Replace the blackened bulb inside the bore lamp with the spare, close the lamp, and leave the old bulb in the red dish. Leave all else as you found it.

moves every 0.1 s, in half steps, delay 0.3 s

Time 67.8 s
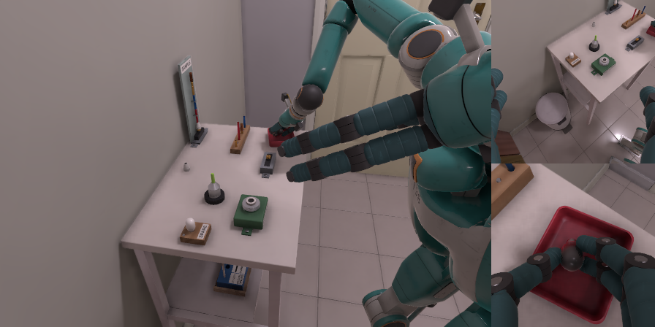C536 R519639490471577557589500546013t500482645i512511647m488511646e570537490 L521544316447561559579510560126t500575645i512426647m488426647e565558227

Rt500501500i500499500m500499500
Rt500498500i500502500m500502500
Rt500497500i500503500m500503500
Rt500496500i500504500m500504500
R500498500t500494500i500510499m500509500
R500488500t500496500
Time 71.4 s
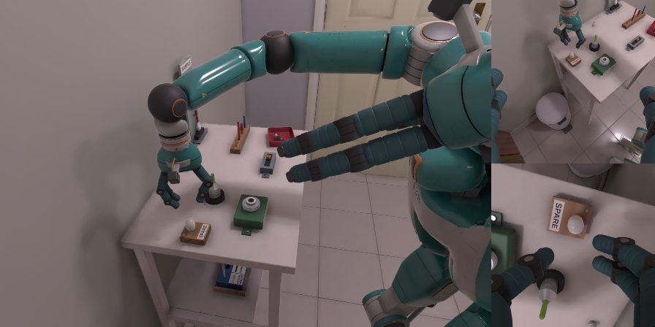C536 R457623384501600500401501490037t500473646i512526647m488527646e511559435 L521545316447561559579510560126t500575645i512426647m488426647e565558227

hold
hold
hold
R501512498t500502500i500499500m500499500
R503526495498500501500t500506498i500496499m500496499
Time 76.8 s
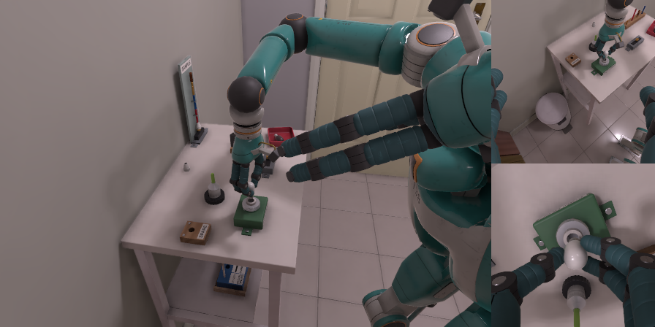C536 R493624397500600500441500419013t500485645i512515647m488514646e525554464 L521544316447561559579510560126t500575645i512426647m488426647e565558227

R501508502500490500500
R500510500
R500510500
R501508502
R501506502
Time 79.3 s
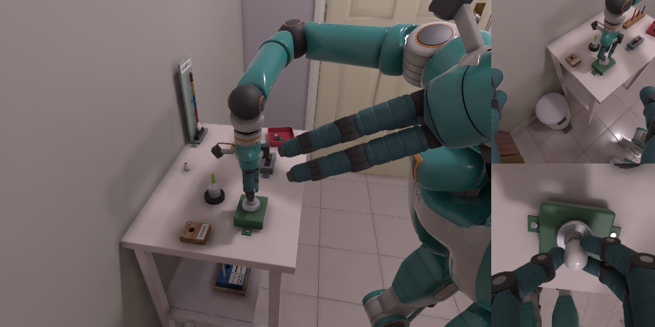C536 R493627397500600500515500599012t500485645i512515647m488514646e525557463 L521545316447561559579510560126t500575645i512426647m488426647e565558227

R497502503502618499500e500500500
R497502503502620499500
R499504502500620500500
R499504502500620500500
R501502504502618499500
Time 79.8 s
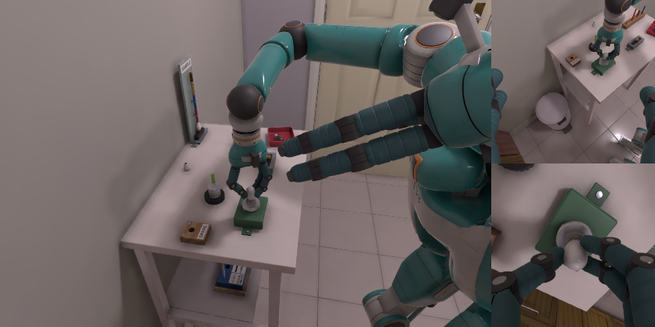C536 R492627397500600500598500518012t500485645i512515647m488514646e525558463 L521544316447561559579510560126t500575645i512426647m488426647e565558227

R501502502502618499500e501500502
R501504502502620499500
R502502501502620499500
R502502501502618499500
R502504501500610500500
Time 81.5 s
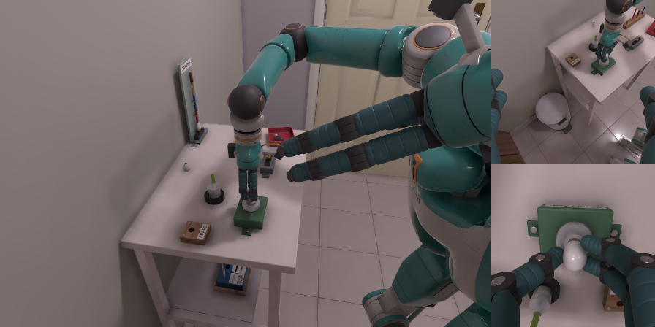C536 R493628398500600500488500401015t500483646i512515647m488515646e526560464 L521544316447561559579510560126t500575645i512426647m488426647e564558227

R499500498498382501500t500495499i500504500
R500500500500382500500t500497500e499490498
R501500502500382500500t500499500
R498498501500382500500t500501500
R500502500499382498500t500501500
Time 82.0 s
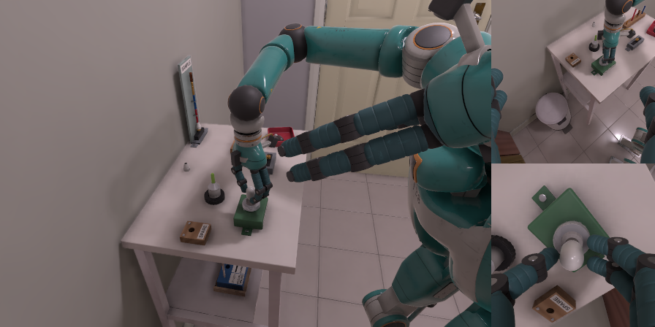C536 R493628397500600500572500431028t500477645i512522647m488521646e525560464 L521544316447561559579510560126t500575645i512426647m488426647e564558227

R500500500498382501500
R500500500498380501500
R500500500500380500500e498492499
R500500500500382500500
R500500500500382500500
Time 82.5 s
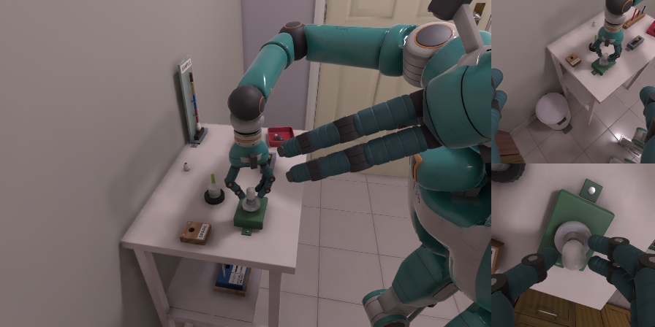C536 R493628397500600500594500535028t500477645i512522647m488522646e525559463 L521545316447561559579510560126t500575645i512426647m488426647e565558227

R500500500498382499500
R500500500498380499500
R500500500500380500500e499492498
R500500500500382500500
R500500500498382501500
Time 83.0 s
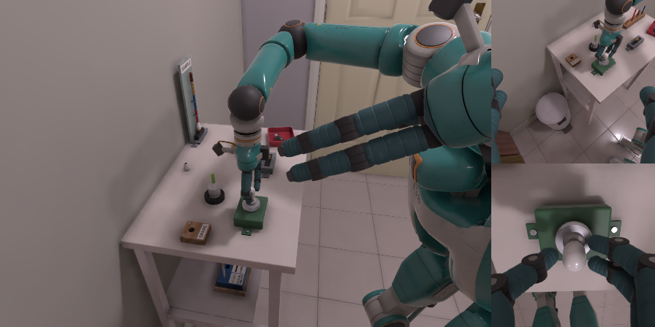C536 R493628397500600500498500600028t500477645i512522647m488522646e525558463 L521544316447561559579510560126t500575645i512426647m488426647e565558227

R500502500498382499500
R500500500500382500500
R500500500500380500500
R500500500500380500500e498492499
R500500500498382501500
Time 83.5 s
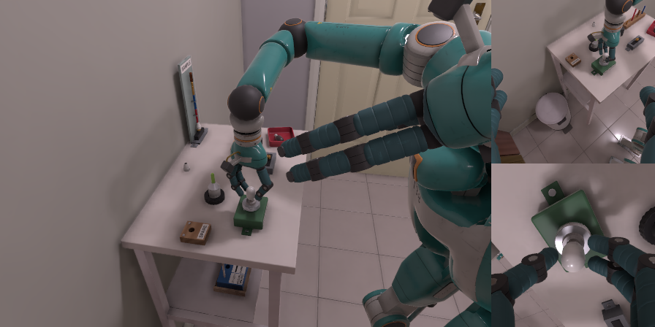C536 R493628397500600500414500552028t500477645i512522647m488522646e525557463 L521545316447561559579510560126t500575645i512426647m488426647e565558227

R500500500498382499500
R500500500499382498500
R500500500500390500500t500504500i500495500m500496500
R500500500500432500500t500505500i500494500
R500500500500476500500m500496500
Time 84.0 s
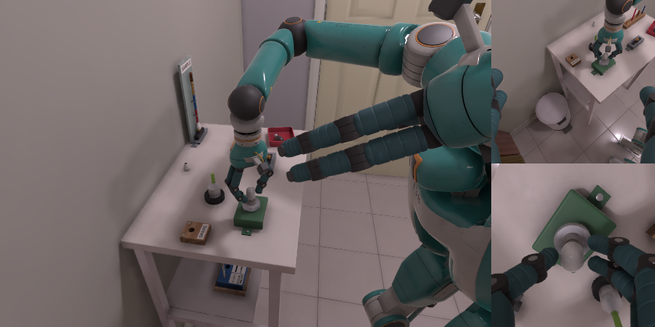C536 R493628397500600500423500436028t500477645i512522647m488522646e525556463 L521544316447561559579510560126t500575645i512426647m488426647e565558227

Rt500505500i500494500m500495500
R500500500500502500500t500499500i500494500
Rt500499500i500494500m500496500
Ri500494499m500495500
R500500500500502500500i500499499
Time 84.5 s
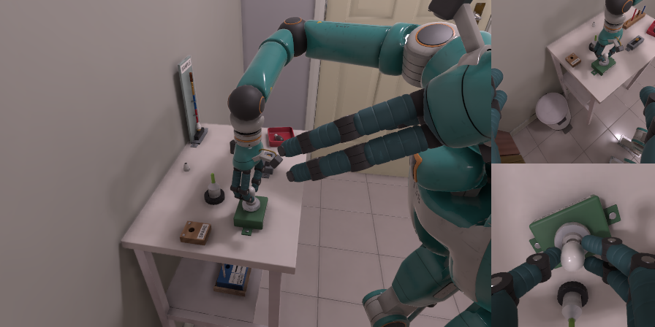C536 R493628397500600500446500416018t500481646i512515647m488517646e525556463 L521544316447561559579510560126t500575645i512426647m488426647e565558227

R500500500500510500500m500495500
R500502500500550500500t500503499i500497499m500499500e500496500
R500502500500594500500t500507498i500493498m500496498
R502500501502616499500t500510496i500491497m500495497
R502500499502620499500t500510496m500493497
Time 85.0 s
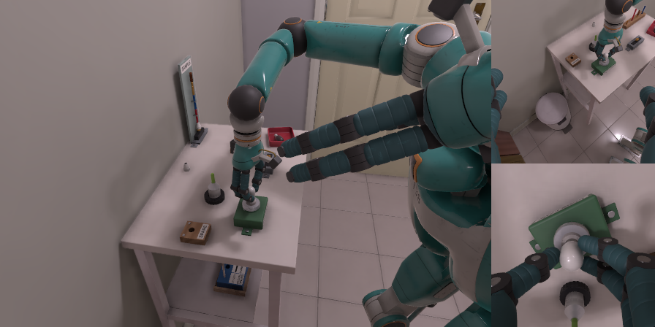C536 R493628397500600500432500427016t500480646i512513647m488512647e525556463 L521544316447561559579510560126t500575645i512426647m488426647e565558227

R502500499500618500500t500510497i500491497m500492497
R500500500501618502500t500511496i500490496m500491496e500498500
R500500500502620499500
R501500498500620500500
R501500498500618500500
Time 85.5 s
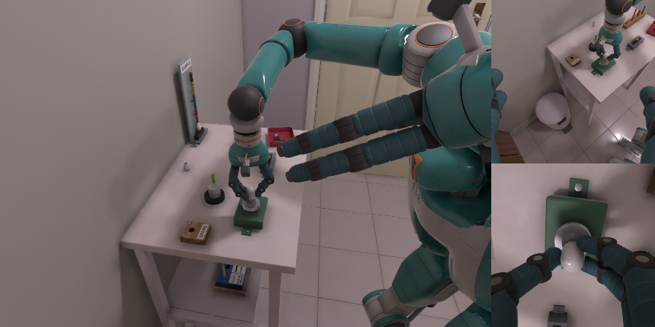C536 R493628397500600500404500528013t500482645i512511647m488512646e525557463 L521544316447561559579510560126t500575645i512426647m488426647e565558227

R501500498500618500500
R501500498502618499500e499498498
R499500498502618499500
R499500498501620502500
R499500498501620502500
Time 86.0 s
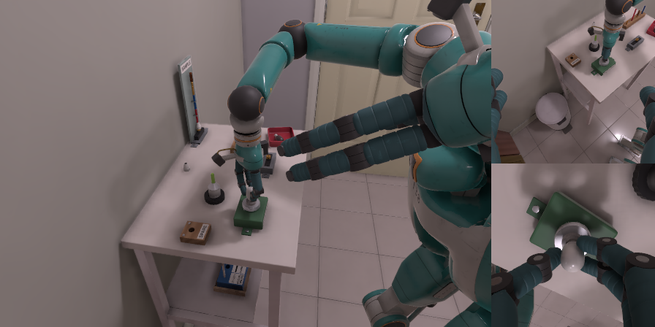C536 R493628397500600500484500599013t500482645i512511647m488512646e525557463 L521544316447561559579510560126t500575645i512426647m488426647e565558227

R499500498500618500500
R499500498502618499500e498500499
R499500498502620499500
R499500498500620500500
R499500498501618502500
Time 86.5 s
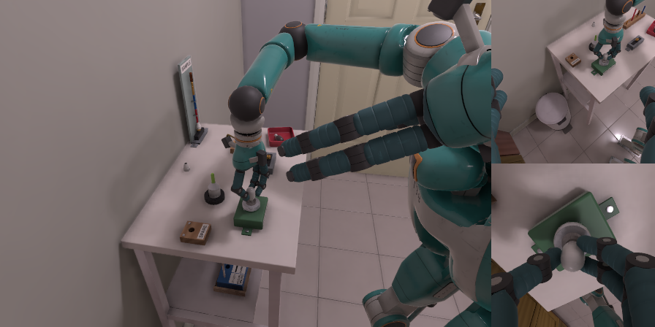C536 R493629397500600500575500566013t500482645i512511647m488512646e525559464 L521544316447561559579510560126t500575645i512426647m488426647e565558227

R499500498501618502500
R499500498500620500500e499500498
R498500499500620500500
R498500499502618499500
R499500498500618500500
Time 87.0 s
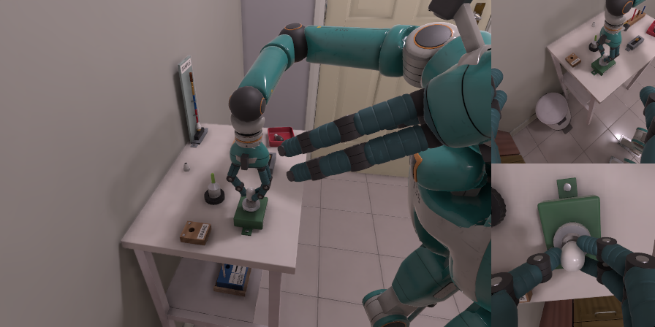C536 R493629397500600500587500451013t500482645i512511647m488512646e525560464 L521544316447561559579510560126t500575645i512426647m488426647e565558227

R500500500500620500500
R500500500500612500500e500498500
R500500500502570499500
hold
R500498500500504500500t500509497i500491497m500494498
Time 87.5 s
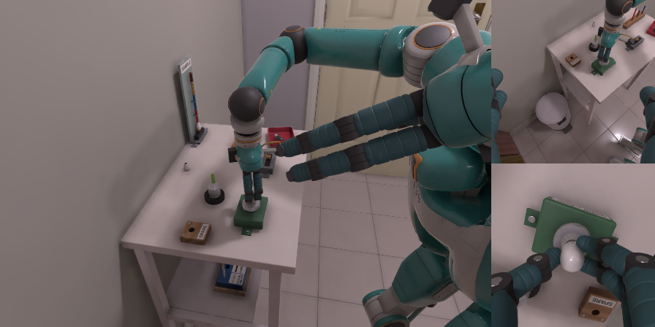C536 R493629397500600500505500400013t500482645i512511647m488512646e526561464 L521545316447561559579510560126t500575645i512426647m488426647e565558227

Rt500507498i500493498m500495499
hold
R500500500t500506498i500494498m500496499
R500500500500498500500t500502499i500498499m500499499
Rt500499500i500501500m500501500
Rt500498500i500502500m500502500
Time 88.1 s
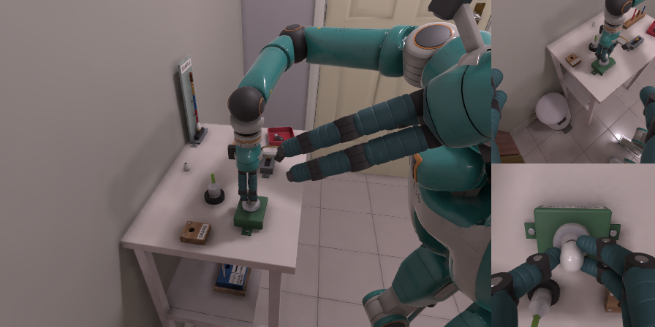C536 R493629397500600500485500401013t500481645i512511647m488512646e525560463 L521544316447561559579510560126t500575645i512426647m488426647e565558227

R501500502500490500500t500497500i500503500m500504500
R501500502500450500500t500496500i500504500m500505500
R501500502500406500500t500496500i500510499m500507500
R500500500500386500500t500499500i500508499m500506500
R500500500500382500500
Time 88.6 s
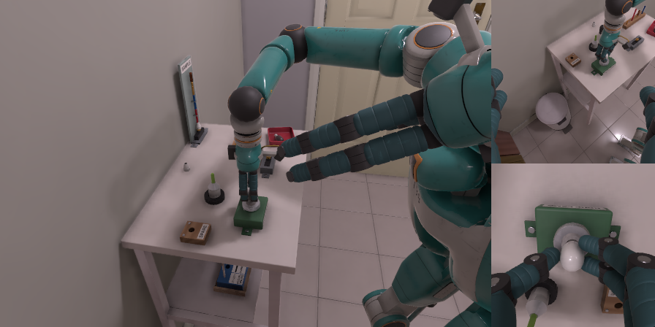C536 R493629397500600500502500400020t500478646i512515647m488515646e526560464 L521544316447561559579510560126t500575645i512426647m488426647e565558227

R500500500498380501500i500502500
R500500500498380501500e500490500
R500500500500382500500m500501500
R499500498500382500500
R502502499499382498500
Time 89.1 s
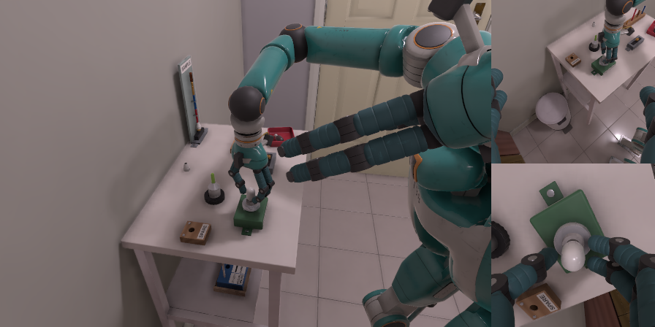C536 R493629397500600500590500457028t500476646i512522646m488521646e526559464 L521544316447561559579510560126t500575645i512426647m488426647e565558227

R500500500500382500500
R500500500498380501500
R500500500500380500500e498490501
R501500502500382500500
R500498500500382500500
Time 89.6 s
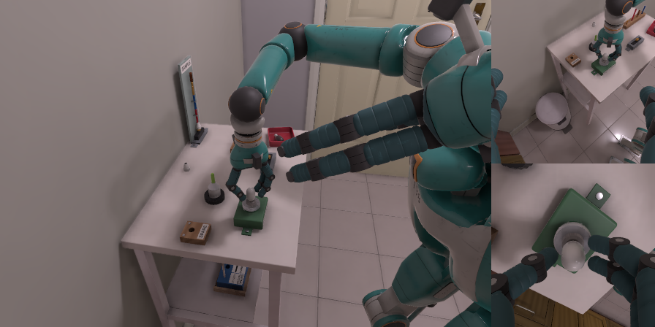C536 R493629397500600500585500553029t500476646i512522646m488522646e525559463 L521545316447561559579510560126t500575645i512426647m488426647e565558227

R500498500498382499500
R500500500499382498500
R500502500500382500500
R499502498498380501500e499492498
R500500500498380501500
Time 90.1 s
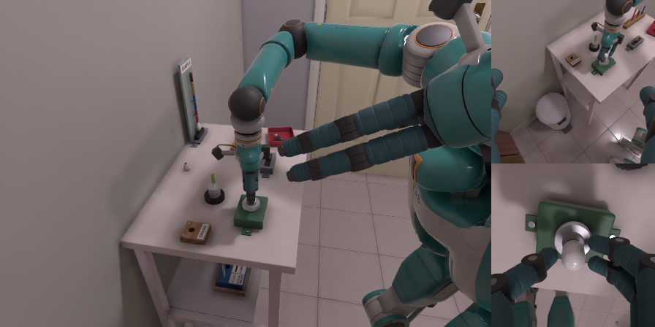C536 R493629397500600500489500599029t500476646i512522646m488522646e525558463 L521544316447561559579510560126t500575645i512426647m488426647e565558227

R498498501500382500500
R500502500500382500500
R500500500499382498500
R500498500499382498500
R500500500498380501500e500492500
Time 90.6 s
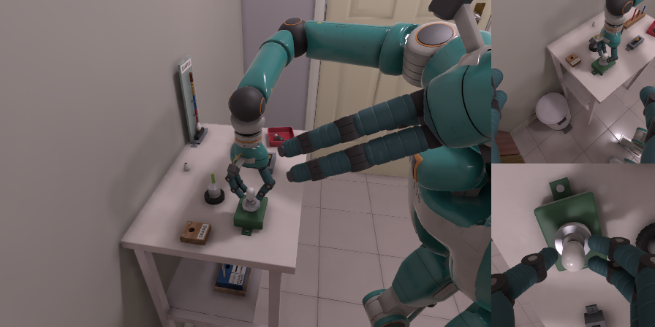C536 R493629397500600500406500533029t500476646i512522646m488522646e525557463 L521545316447561559579510560126t500575645i512426647m488426647e565558227

R500500500498380501500
R500500500500390500500t500504500i500496500m500496500
R500500500500432500500t500505500
Rt500505500i500496500m500496500
Rt500505500i500496500m500495500
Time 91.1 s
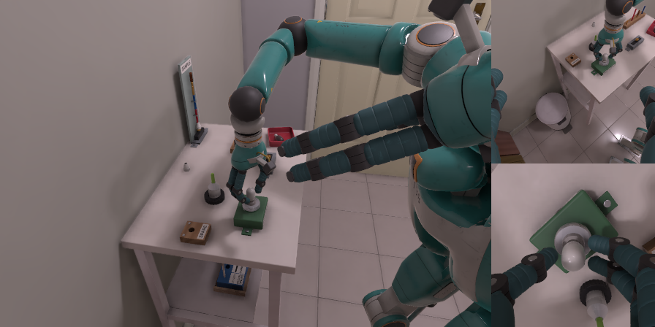C536 R493629397500600500429500430028t500477646i512522646m488522646e525556463 L521544316447561559579510560126t500575645i512426647m488426647e565558227

Rt500505500i500496500
Rt500500499i500496500m500495500
R500500500500502500500t500499499i500496500m500495500
Ri500495500m500498500
R500500500500510500500i500495500m500501500
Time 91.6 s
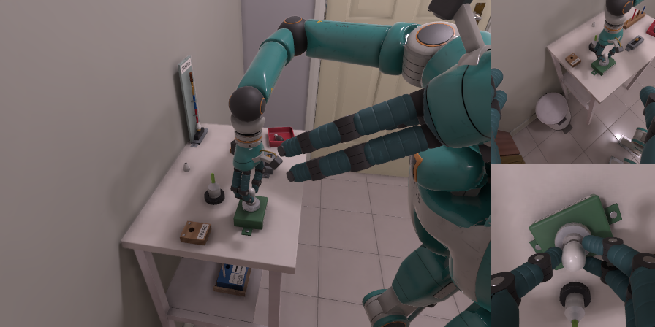C536 R493629397500600500444500417016t500482646i512516646m488515647e525556463 L521544316447561559579510560126t500575645i512426647m488426647e565558227

R500500500500552500500t500504499i500498499m500497499
R500500500500594500500t500510497i500495497m500492497
R500502500502614499500t500513495i500493496m500490496e497500497
R500500500502618499500t500513495i500491496m500489496
R500500500500620500500t500514494i500490496m500489495
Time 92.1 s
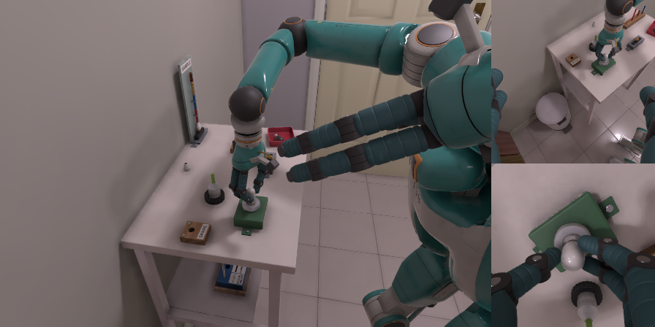C536 R493629397500600500423500436015t500481645i512513647m488514647e525556463 L521544316447561559579510560126t500575645i512426647m488426647e565558227

R500500500500620500500t500515493i500489495m500487495
R500500500501618502500m500488495
R500500500501618502500t500515494e500498500
R500500500500620500500i500489496
R500500500500620500500
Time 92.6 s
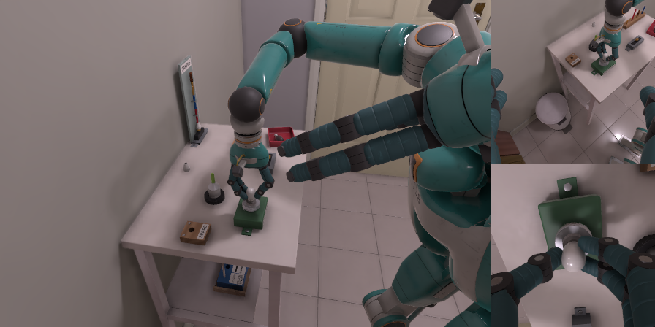C536 R493629397500600500409500541012t500483644i512512646m488513646e525557463 L521544316447561559579510560126t500575645i512426647m488426647e565558227

R500500500502618499500
R500500500502618499500
R500500500500620500500e500498500
R500500500500620500500
R500500500502618499500
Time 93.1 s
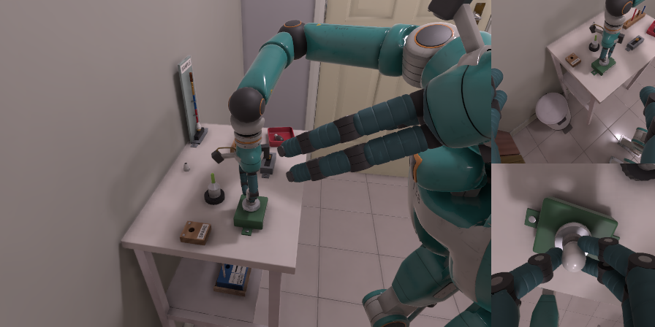C536 R493629397500600500508500600012t500483645i512512646m488513646e525558463 L521544316447561559579510560126t500575645i512426647m488426647e565558227

R502500499502618499500
R502500499501618502500
R502500499501618502500
R502500499500620500500e500498500
R502500499500620500500
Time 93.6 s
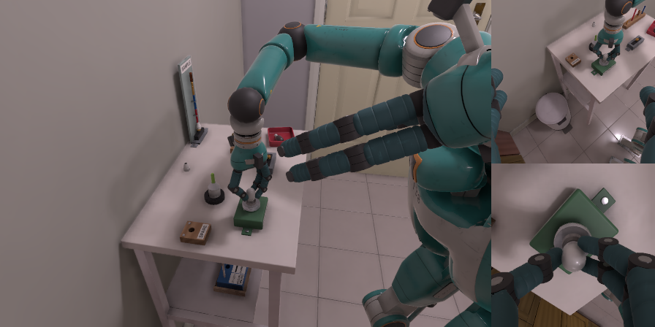C536 R493629397500600500593500536012t500483645i512512646m488513646e525559464 L521544316447561559579510560126t500575645i512426647m488426647e565558227

R502500499500618500500
R502500499499618498500
R500500500499620498500
R501500498502620499500
R501500498502618499500e499500498
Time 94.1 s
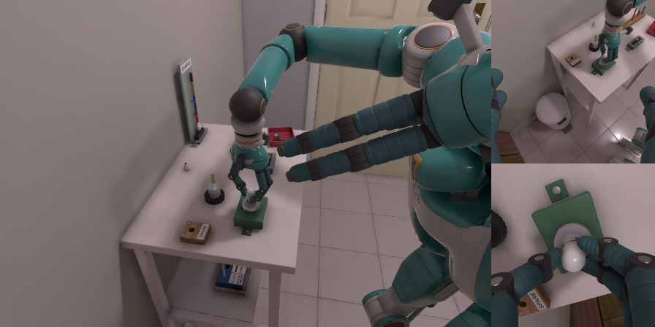C536 R493629397499600500580500440012t500483645i512512646m488512646e525560464 L521544316447561559579510560126t500575645i512426647m488426647e565558227

R500500500500610500500
R500498500500570500500
hold
R499498498500504500500
hold
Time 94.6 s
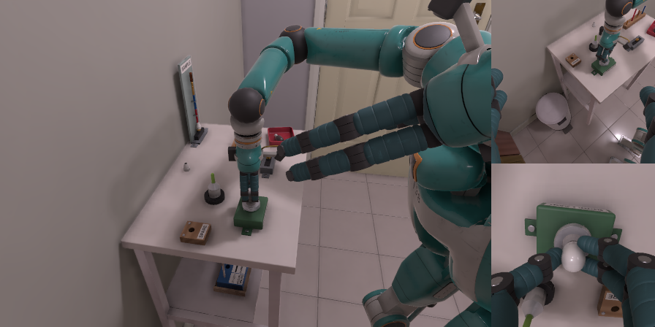C536 R493629397500600500488500401012t500483645i512512646m488512646e526561464 L521544316447561559579510560126t500575645i512426647m488426647e565557227

hold
Rt500512496i500492497m500491497
R500500500500498500500t500504499i500497499m500497499
Rt500499500i500501500m500501500
R500500500500490500500t500498500i500502500m500502500
R500500500500450500500t500497500i500503500m500503500
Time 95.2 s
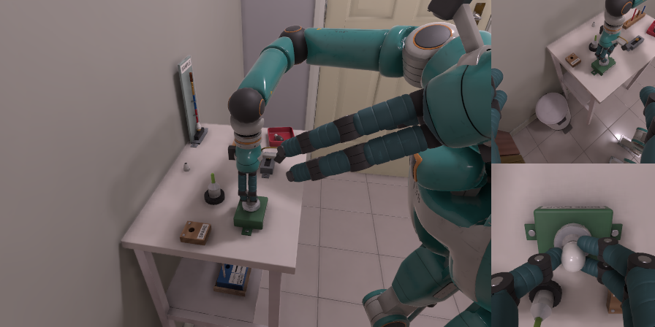C536 R493629397500600500483500401013t500483645i512512646m488512646e526561464 L521544316447561559579510560126t500575645i512426647m488426647e565558227

R500500500500406500500t500496500i500504500m500504500
R500500500500386500500t500495500i500507500m500507500
R500500500498382501500t500497500e498490501
R500500500498380501500t500499500
R500500500500380500500t500501500
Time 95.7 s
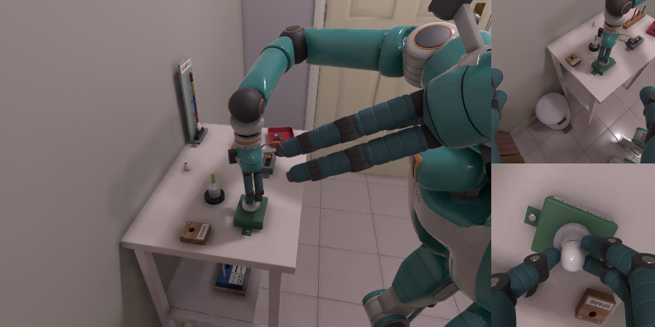C536 R493629397500600500541500409023t500478645i512517646m488517646e525561463 L521544316447561559579510560126t500575645i512426647m488426647e565558227

R500500500500382500500
R502502499499382498500i500501500m500501500
R500500500499382498500e499492498
R500500500500382500500
R500500500498382501500
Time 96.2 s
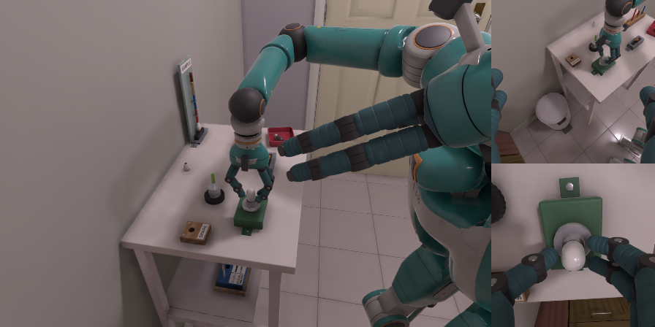C536 R493629397500600500600500498027t500477645i512521646m488521646e525560463 L521544316447561559579510560126t500575645i512426647m488426647e564558227

R502502499498380501500
R499498502500380500500
R501500502500382500500e498492499
R500500500500382500500
R500500500498382501500
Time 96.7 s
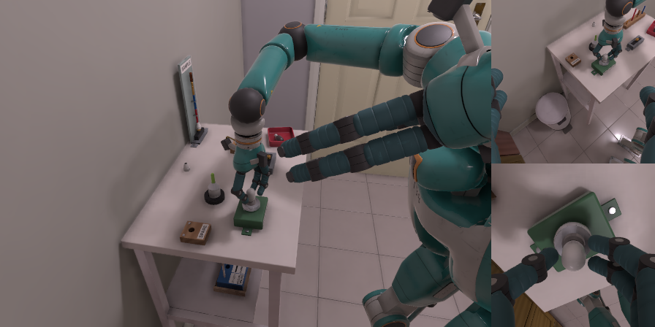C536 R493629397500600500555500584028t500477645i512522646m488522646e525559463 L521545316447561559579510560126t500575645i512426647m488426647e565558227

R499498498498382499500
R500500500499380498500
R500500500500380500500e499492498
R500500500498382501500
R500500500498382501500
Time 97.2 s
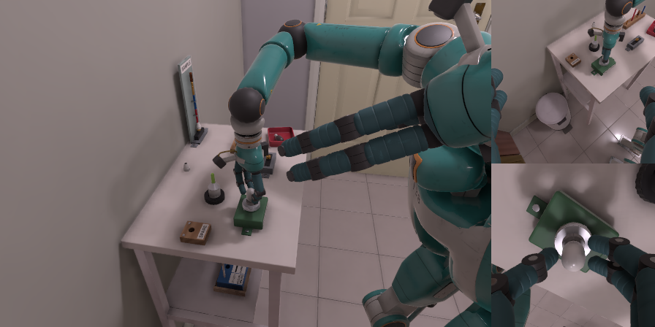C536 R493629397500600500439500580028t500477645i512522646m488522646e525558463 L521544316447561559579510560126t500575645i512426647m488426647e565558227

R501502502500382500500
R500500500500382500500
R500500500500380500500
R500500500500380500500e498492499
R500500500500390500500t500504500i500496500m500496500
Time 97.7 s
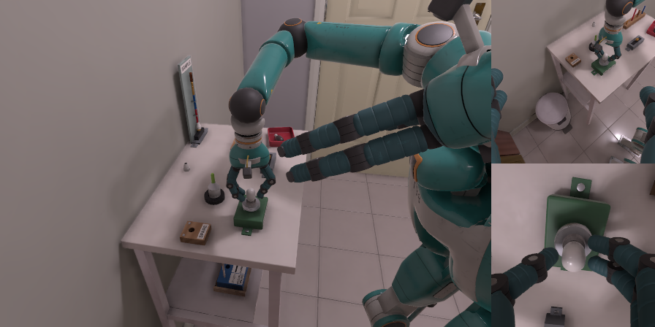C536 R493629397500600500402500481028t500477645i512522646m488522646e525557463 L521545316447561559579510560126t500575645i512426647m488426647e565558227

R500500500499432498500t500505500
R500500500i500496500m500496500
Rt500505500i500496500m500496500
Rt500502500i500496500m500496500
Rt500499500i500496500m500496500
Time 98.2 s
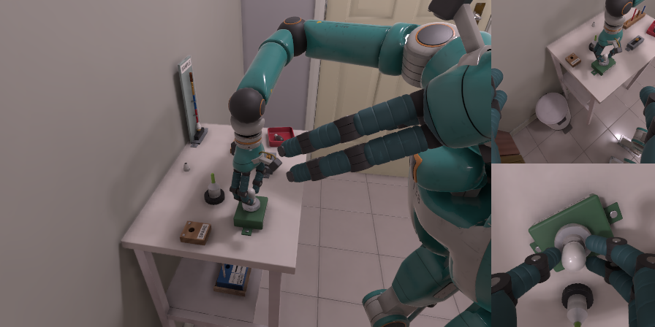C536 R493629397500600500442500419021t500481645i512519646m488519646e525556463 L521544316447561559579510560126t500575645i512426647m488426647e565558227

Rt500499500i500496500m500496500
Ri500496500m500495500
Ri500495500m500501500
R500500500500508500500t500502500i500499500m500499500
R500500500500550500500t500508497i500496498m500495498
R500500500501594502500t500514495i500492496m500490496
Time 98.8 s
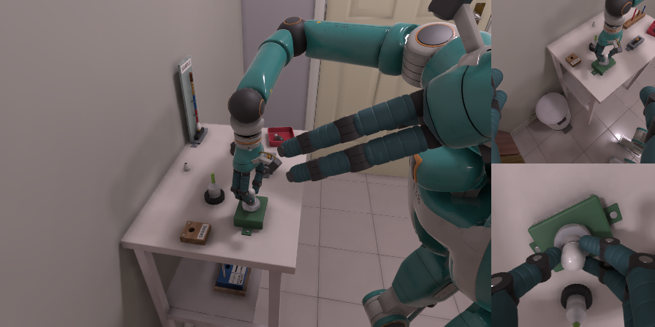C536 R493629397500600500442500419016t500481646i512514647m488514647e525556463 L521544316447561559579510560126t500575645i512426647m488426647e565558227

R500500500501614502500t500511496i500493497m500492497
R500500500500618500500t500512496i500492497m500491497e500498500
R500500500500618500500t500513494i500491496m500490496
R500500500502620499500t500514494i500489496m500489496
R500500500502620499500t500516493i500488495m500488495
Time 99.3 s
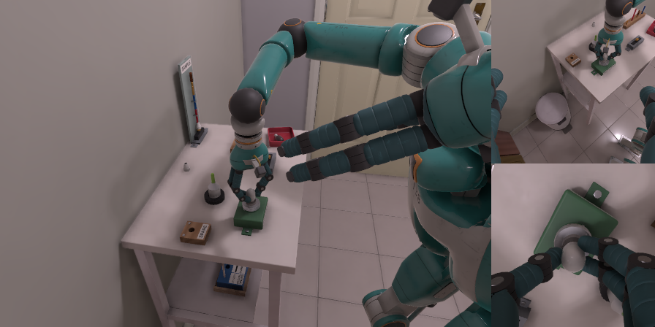C536 R493630397500600500401500486013t500483645i512513646m488513646e525557463 L521544316447561559579510560126t500575645i512426647m488426647e564558227

R500500500501618502500
R500500500501618502500e502498499
R500500500500618500500
R500500500500618500500
R500500500502620499500
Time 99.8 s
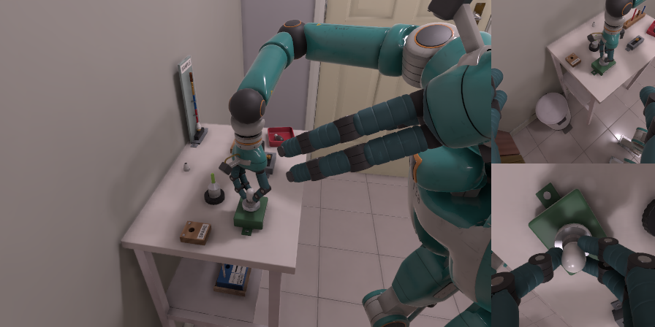C536 R493630397499600500445500583012t500483645i512512646m488513646e525557463 L521544316447561559579510560126t500575645i512426647m488426647e565558227

R500500500502620499500
R500500500500618500500e501500502
R500500500500618500500
R502500499500618500500
R502500499502618499500
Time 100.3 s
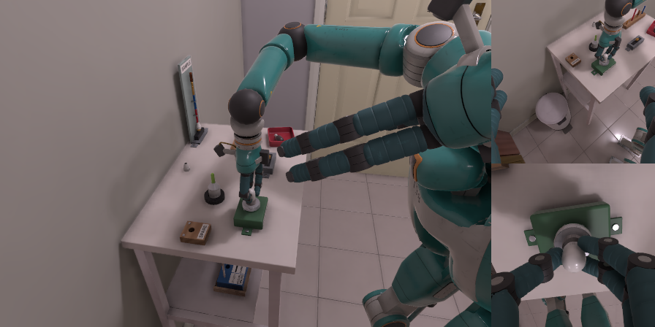C536 R493630397500600500551500586012t500484645i512512646m488513646e525559463 L521545316447561559579510560126t500575645i512426647m488426647e565558227

R502500499502618499500
R502500499500620500500e500498500
R502498499501620502500
R502498499502618499500
R502500499500618500500
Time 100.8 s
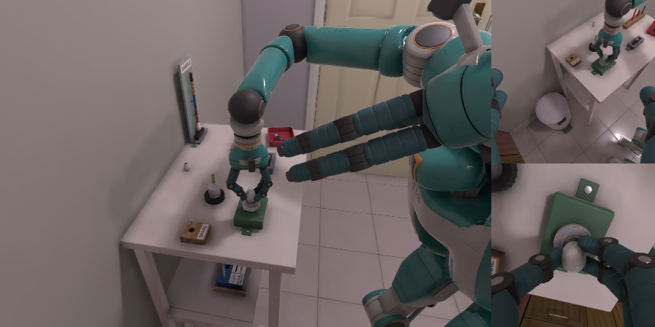C536 R493630397500600500600500503012t500483645i512512646m488513646e525560463 L521545316447561559579510560126t500575645i512426647m488426647e565558227

R501500498500618500500
R501498498500618500500
R499498498500618500500e500500500
R499500498500610500500
R501498498500570500500
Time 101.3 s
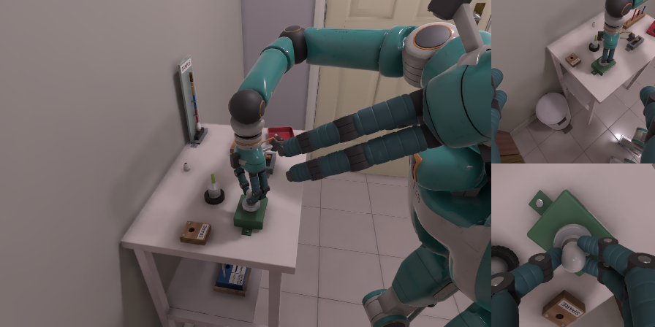C536 R493630397500600500536500407012t500483645i512512646m488513646e526562464 L521544316447561559579510560126t500575645i512426647m488426647e565558227

R500500500500496500500
hold
hold
hold
hold
